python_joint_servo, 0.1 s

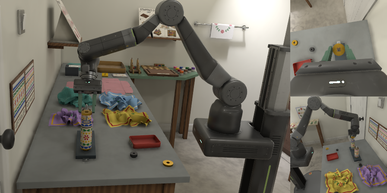R joints -4 52 59 35 73 79, 668 115 192, -4 54 -84, 100 7 0, 41. Torso joints 482. Base. Camera 530 1231 592, -8 -96 -28, -100 6 8
arm.servo_j([-0.078, 0.901, 1.027, 0.604, 1.270, 1.377])
arm.gripper.move(0.041)
torso.move(0.482)
base.move(0.000, 0.000, 0.000)

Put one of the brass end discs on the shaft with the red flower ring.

arm.servo_j([-0.077, 0.911, 1.026, 0.605, 1.268, 1.365])
arm.gripper.move(0.033)
